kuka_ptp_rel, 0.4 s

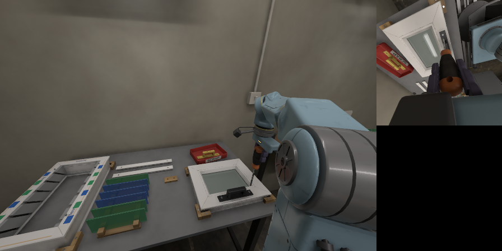R joints 25 2 -7 96 -30 99 35, 382 -198 254, 1 0 -100, -99 13 -1, 31. Torso joints 354. Camera 30 165 558, 90 -20 -40, -22 -98 0

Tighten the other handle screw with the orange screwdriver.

PTP_REL {A1 -1.70, A2 -1.66, A3 1.85, A4 0.02, A5 -1.38, A6 2.09, A7 -30.37}
GRIP(0.0)
